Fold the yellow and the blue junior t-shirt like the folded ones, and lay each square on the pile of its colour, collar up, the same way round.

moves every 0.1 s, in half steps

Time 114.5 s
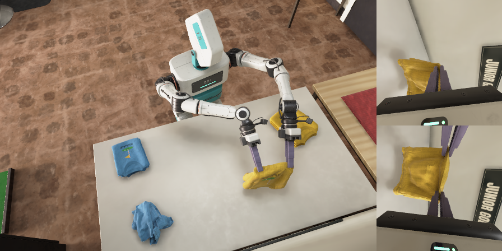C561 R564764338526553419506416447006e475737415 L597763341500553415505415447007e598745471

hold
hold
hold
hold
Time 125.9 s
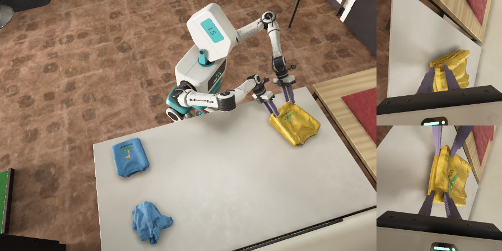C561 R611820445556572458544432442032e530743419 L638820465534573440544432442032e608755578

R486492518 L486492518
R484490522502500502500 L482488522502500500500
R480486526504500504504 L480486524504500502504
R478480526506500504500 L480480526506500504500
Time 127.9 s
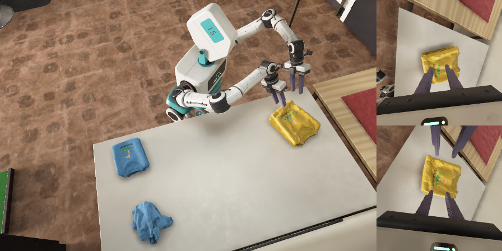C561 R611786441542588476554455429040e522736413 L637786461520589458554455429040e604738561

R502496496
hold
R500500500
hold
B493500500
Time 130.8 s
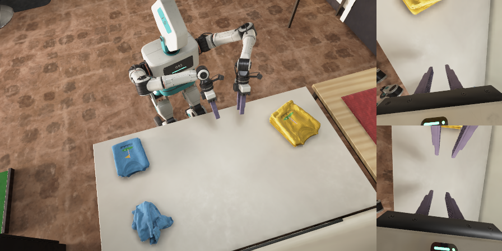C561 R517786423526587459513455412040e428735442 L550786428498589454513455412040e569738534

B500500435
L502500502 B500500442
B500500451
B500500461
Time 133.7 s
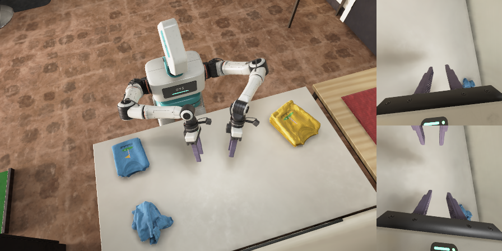C561 R494788363517586453479457412048e409737407 L535786369488589456494455411040e575738466

R450510446504526486500
R450508446504526486504
R452508446502524484500
R450510446502524484504
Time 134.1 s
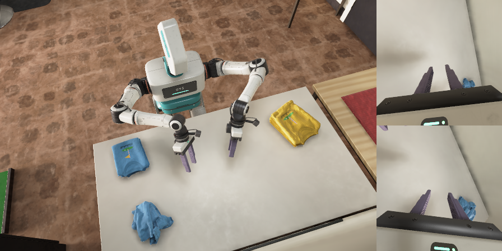C561 R483790351518585451457463418056e399741405 L535786369488589456494455411040e575738466

R450510446502526486500
R450508444502526486505
R452510446502526484500
R450510446502526484504
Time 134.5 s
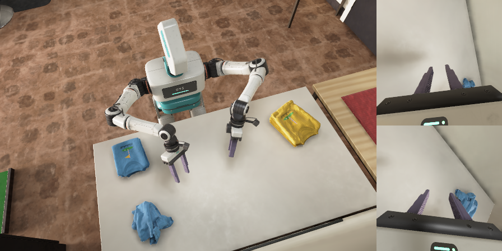C561 R472792339519584449438470428065e392745404 L535786369488589456494455411040e575738466

R450508446502526486500
R452508446502524486504e478510500
R452508446502524486500
R450508446502526484504
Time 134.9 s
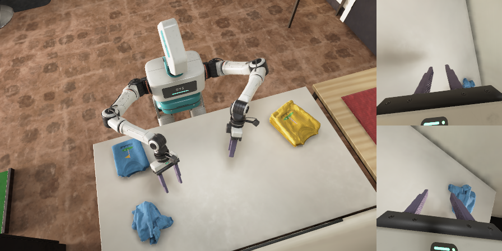C561 R461794327518583447422480441073e387748404 L535786369488589456494455411040e575738466

R452510446502526484500
R452510446502526484504
R452508446502526486500
R452508446502524486503
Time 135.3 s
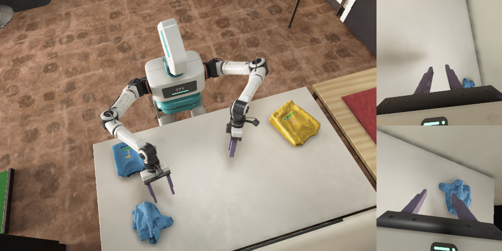C561 R450796315517582446410491458081e384752403 L535786369488589456494455411040e575738466

R456508452500522486500
R462506460500520488500
R474504470500514492500
R484502482500508496500
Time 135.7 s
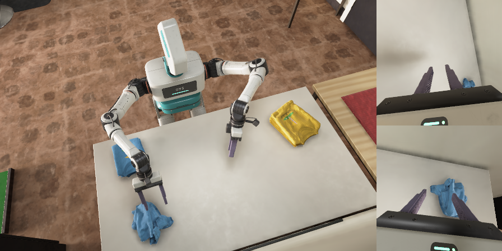C561 R442797306517581444404500471084e384755402 L535786369488589456494455411040e575738466

hold
R498500498
hold
hold
R506506498
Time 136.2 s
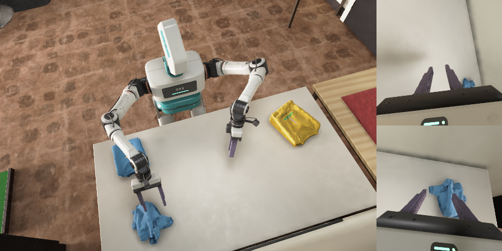C561 R441797305516581443404500472084e384755402 L535786369488589456494455411040e575738466

R512512496500500500494
R522524492
R532534488498500500487
R536540484
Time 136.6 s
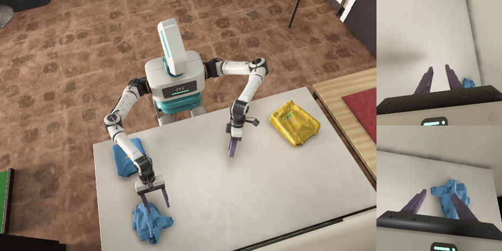C561 R445802303516581443404500473083e388757400 L535786369488589456494455411040e575738466

R536546482496500500480
R532548482
R528548484498500498495
R520546482498500498500
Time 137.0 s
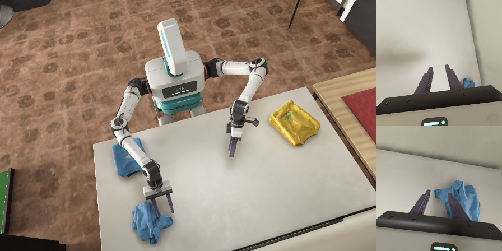C561 R452813299517580442404500473058e395762398 L535786369488589456494455411040e575738466

R512548482
R508548484498500500500
R504546486
R504542488
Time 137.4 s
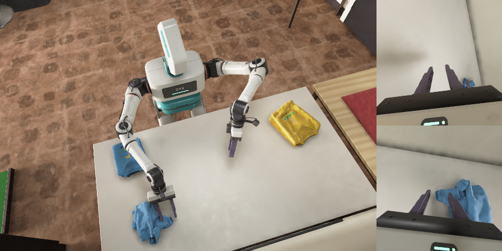C561 R454824296517579441404500473058e399768396 L535786369488589456494455411040e575738466

R502536490500500500497
R500526492
R502514496
R502508500
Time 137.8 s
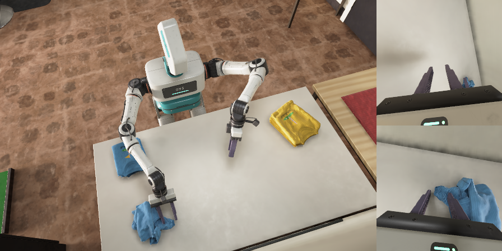C561 R455829294517579441404500473055e401772396 L535786369488589456494455411040e575738466

hold
hold
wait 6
R500500498
R502502494
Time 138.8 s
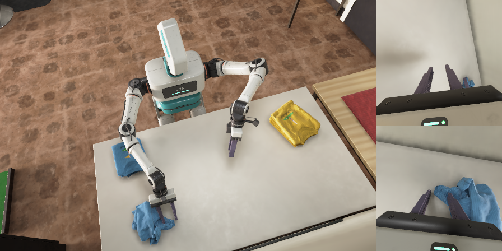C561 R455830294517579441404500473055e401772396 L535786369488589456494455411040e575738466

R504502492
R502502492
R502502492
hold
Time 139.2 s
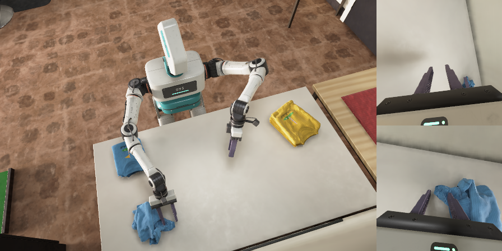C561 R455830292517579441404500473055e404773396 L535786369488589456494455411040e575738466

R502504496
hold
R502506496
hold
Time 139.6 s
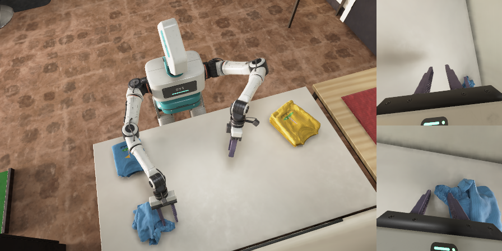C561 R455830292516579441404500473055e406773396 L535786369488589456494455411040e575738466

R500506500500500500492
R500504500
hold
hold
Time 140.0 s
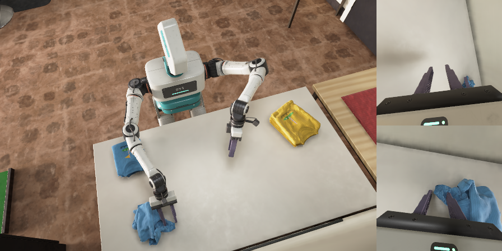C561 R455830291516579441404499473047e406773396 L535786369488589456494455411040e575738466

R502504500500500498490
hold
R500504500500500500491
hold
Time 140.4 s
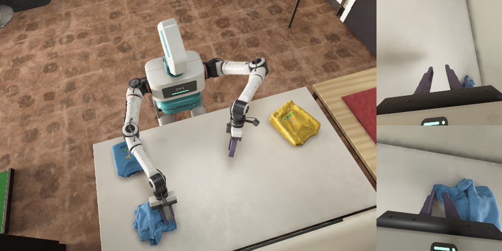C561 R455830291516579440404499473028e405773396 L535786369488589456494455411040e575738466

R502504500502500498490
hold
R502504500500498500491
hold
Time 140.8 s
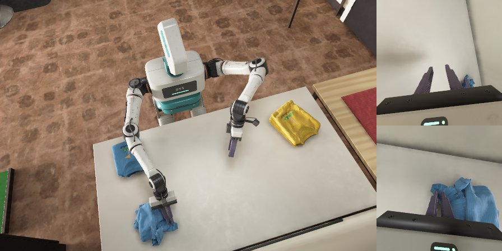C561 R455831291517579441404500473010e405774396 L535786369488589456494455411040e575738466

R500506498
hold
R502506500
hold
R502508498
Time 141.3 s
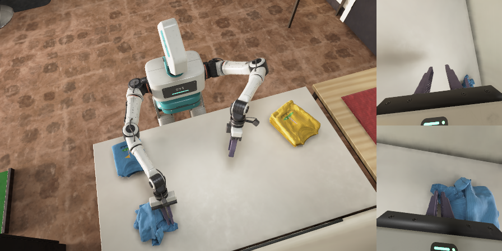C561 R455831291517578440404500473010e406774396 L535786369488589456494455411040e575738466

hold
hold
hold
R500508500502500500495
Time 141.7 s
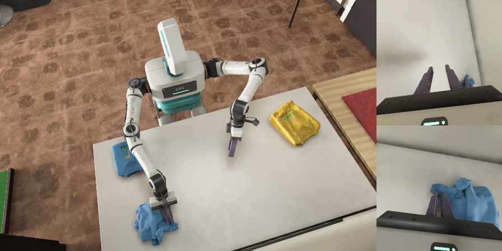C561 R456831291517578440404500473010e406774396 L535786369488589456494455411040e575738466

R500508500502500500495
R500508498502500500495
hold
R500510500
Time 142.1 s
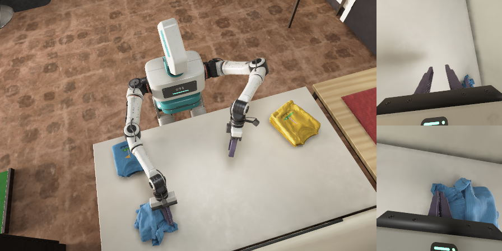C561 R456831291517579441404500473003e407774396 L535786369488589456494455411040e575738466

hold
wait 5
R500510498
hold
R500510500
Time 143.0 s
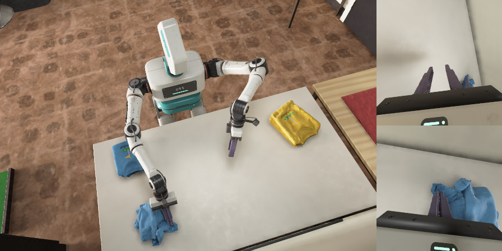C561 R456831290517579441404500473003e408774396 L535786369488589456494455411040e575738466

hold
hold
hold
hold
hold
hold
hold
R500512500
hold
hold
R500510500
hold
hold
R500512500
hold
hold
R500510500
hold
hold
R500512500
hold
hold
R500510500
hold
hold
R500512500
hold
hold
R500510500
hold
hold
R500512500
hold
hold
R500510500
hold
hold
R500512500
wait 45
R500502502500500500500 L500502500498502498500
R500492504 L498500502496504496503
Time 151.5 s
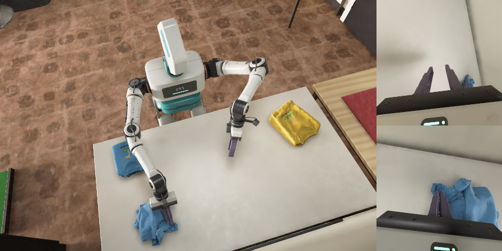C561 R456831291517578440404500473003e407774396 L535786369489589455493454411040e575738466

R498470506498500498500 L498498508492508494500
R498444508494500498500 L498496514490512492505
R498428512492500498500 L496496518486516490500
R498424514494500498500 L496496518484518488500
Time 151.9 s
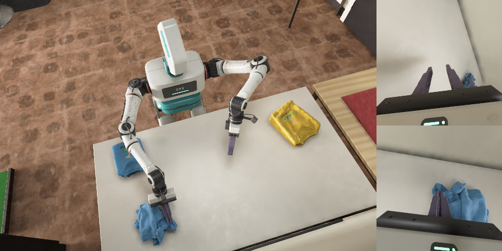C561 R456820292518576437404500473003e400768396 L535785372490585449482448416045e579738471

R500420514494500496500 L496496518484520486500
R502418516490498496500 L496496518484520486505
R502422518488496496500 L496496518484518488500
R502422518490496496500 L496496518484518488500
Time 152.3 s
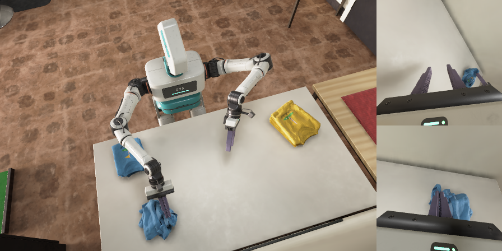C561 R456803296520571432404500471003e393760398 L534784376490579440465440428050e583740477

R504420518490496496500 L496496520484518486500
R504420518490496496500 L496496520484518486505
R506422518488496496500 L496496518484518488500
R506422520488496496500 L496496518484520488500
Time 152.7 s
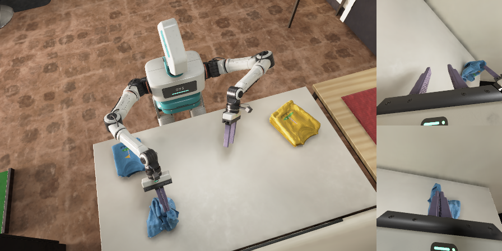C561 R457785300524564427405501469003e387754401 L533783380489572431450436442055e587744484

R508422522490494496500 L496496518484520488500
R508420522490494496500e486470516 L496496518484518488505
R508422522488496496500e486470516 L496496518484518486500
R510424522488496496500e488474514 L496496518484518486500
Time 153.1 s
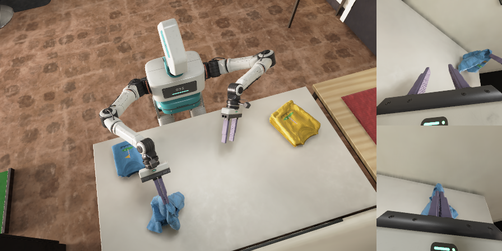C561 R458767305529557423406500465003e384748405 L532782384485564425436436458060e591748491

R510424522490496494500 L496496518484518488500
R510424524490496494500 L496498518484518488505
R510424526488496496500 L496496520484518488500
R510424526488496496500 L496496520484520486500
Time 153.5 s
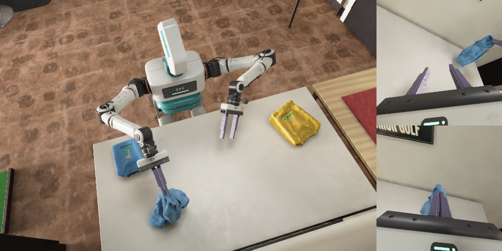C561 R461750310533549419407501462003e382743407 L531781388480556419425438476065e595754498

R510424526490496496500 L496496518484520486500
R510426526490496496500 L496496518484518488505
R510428528488494494500 L496496518484518488500
R510428530488494494500 L496496518482518488500
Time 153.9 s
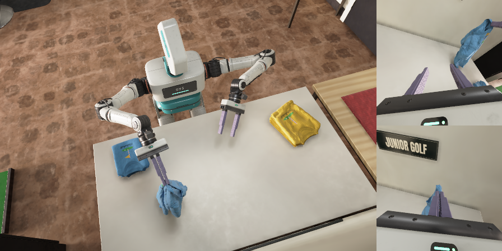C561 R463734316538541417409500459003e381738410 L530780392473547416417444496070e597761505

R510426532488494494500e494476518 L496496518482518488500
R512428534490494494500 L496496518484518486505
R512430534490494494500 L496496518484520486500
R512430534488494494500 L496496518484520488500
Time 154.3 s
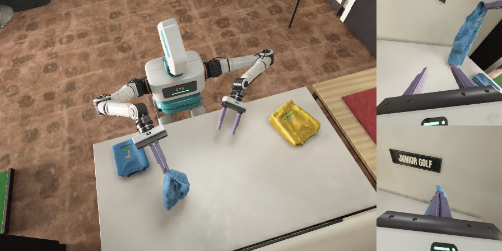C561 R465718324543532416411501455003e380734414 L530779396465539415412454515075e597768512

R512430536488494494500 L496496518484518488500
R512428538490494492500 L494496518484518486505
R514430538490494492500 L494496518484518486500
R514430540488494494500 L496494518484518488500
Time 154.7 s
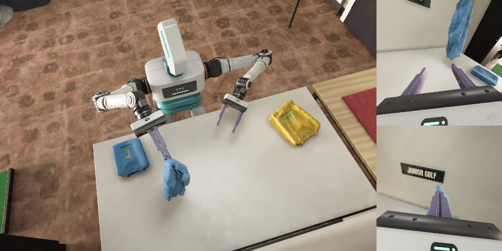C561 R468702332548523415413502451003e381730416 L528779400457532416412466532080e597774519

R516432542488494494500 L498494520484520488500
R516432544488494494500 L496496518482520486505
R516432544490494494500e506478520 L496496518482518486500
R514430544490494492500 L496496518484518486500
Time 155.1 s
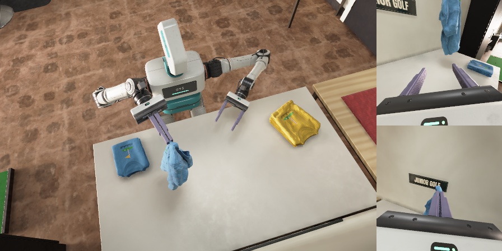C561 R472687341553513416415501447003e382725420 L528778404447526419415479548085e596779524

R516432546488494492500 L496496520484520486500
R516436544488494494500 L496496518484520486504
R514442540490494494500 L496494516484516488500
R514450536492496494500 L496496514486514490500
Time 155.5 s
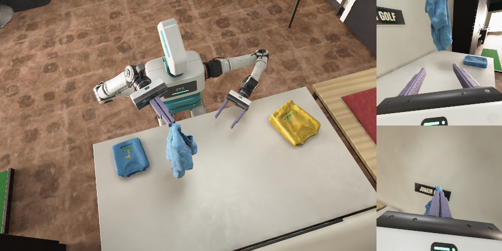C561 R476673351557504418418500443003e385722423 L527776408439522424421494561089e595782527

R510464526494498496500 L498498510490510492500e498512504
R506478516496498498500 L498500506494506496500e498510498
R502492506 L498500502498504498500
L500500500
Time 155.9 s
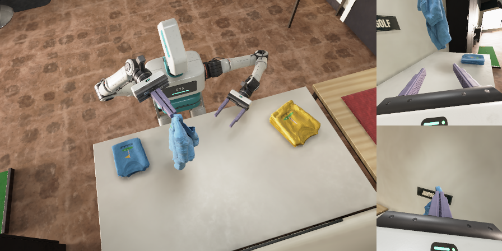C561 R477667355558500419419500442003e386720425 L527776410435520426425500566089e595784528

hold
hold
hold
hold
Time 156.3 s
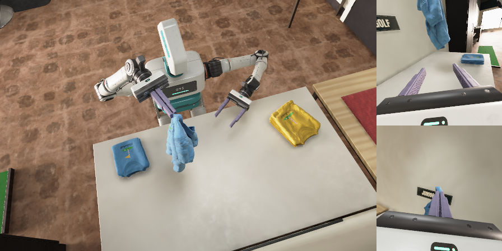C561 R477667355558500419419500442003e386720424 L527776410435521427425500566089e595784527

hold
hold
hold
hold
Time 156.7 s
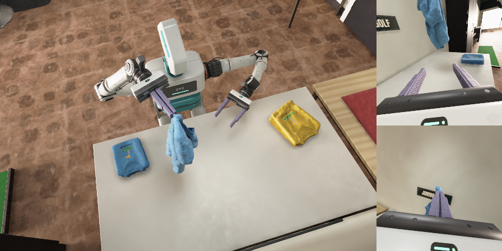C561 R477667355558500419419500442003e386720424 L527776410435521427425500566089e595784527

hold
hold
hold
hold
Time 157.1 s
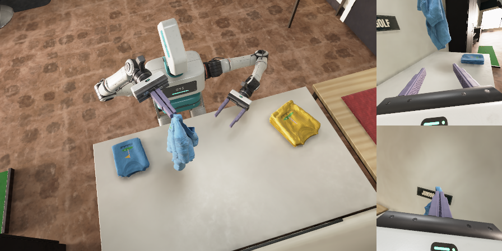C561 R477667355558500419419500442003e386720424 L527776410435521427425500566089e595783527

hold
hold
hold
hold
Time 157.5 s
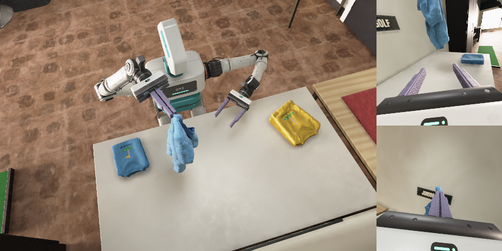C561 R477667355558500419419500442003e386720424 L527776410435521427425500566089e595783527

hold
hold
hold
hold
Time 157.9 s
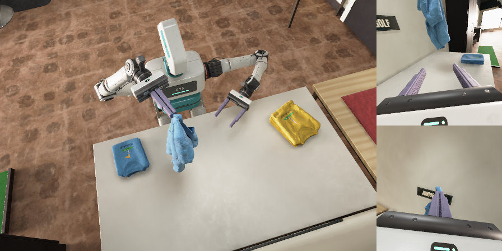C561 R477667355558500419419500442003e386720424 L527776410435521427425500566089e595783527

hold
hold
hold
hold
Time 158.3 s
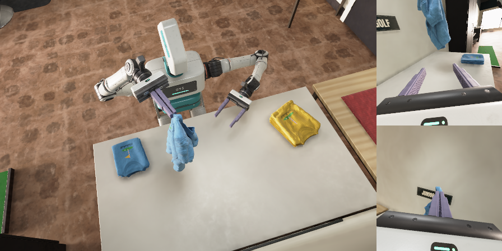C561 R477667355558500419419500442003e386720424 L527776410435521427425500566089e595784527

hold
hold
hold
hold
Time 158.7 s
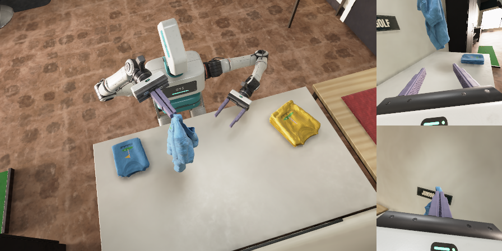C561 R477667355558500419419500442003e386720424 L527776410435521427425500566089e595784527

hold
L494500494
L486502486498498502494
L472504476494498504500
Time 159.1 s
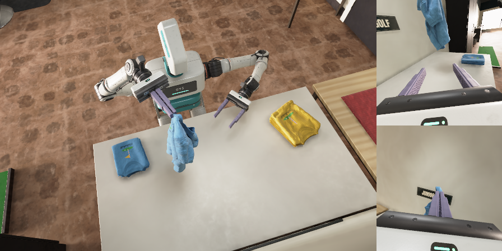C561 R477667355558500419419500442003e386720424 L525776409436520426425500566089e595782526

L462504466490498508488
L454504456488498508500
L450506452488498510482
L452506454488498510500
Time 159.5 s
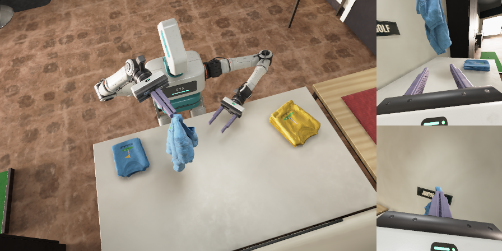C561 R477667355558500419419500442003e386720424 L515777400435509424424500565070e598773515

L456506456488498510493
L458506458488498510500
L458506462488498510496
L460504464488494510500
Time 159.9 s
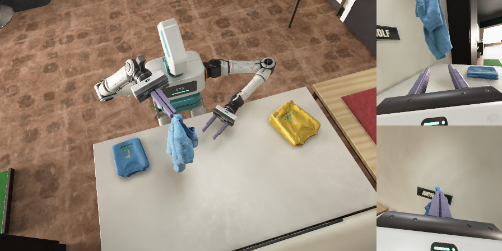C561 R477667355558500419419500442003e386720424 L505779390436498423423500564059e598774498

L462506466488490508500
L464506468488486506500
L466506468490482506496
L468508468490480506500
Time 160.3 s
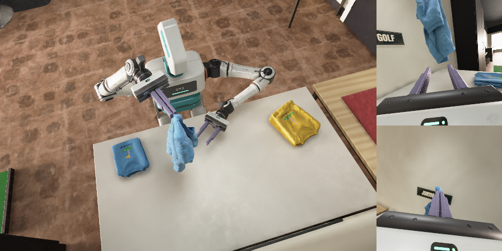C561 R477667355558500419419500442003e386720424 L496779383444487418417501556055e594773481

L470508468490480506500
L474506470490480506500
L474504474490480506496
L476504480488480506500
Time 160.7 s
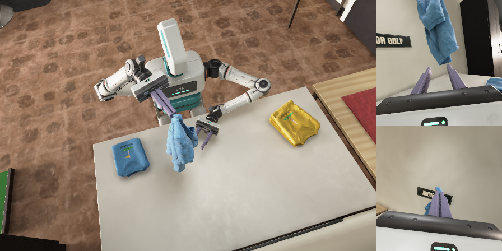C561 R477667355558500419419500442003e386720425 L490781377458478412410501543051e586777463

L478502484488480506500
L482502488490480504500
L484502494492480502500
L490500498494488502500
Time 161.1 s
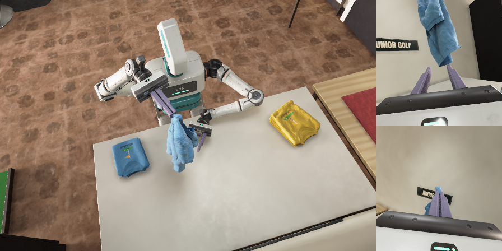C561 R477667355558500419419500442003e386720424 L486782374473470409404501528051e576784450

L496500500498496502497
L500500500500500500497
L500500500500500500497
hold
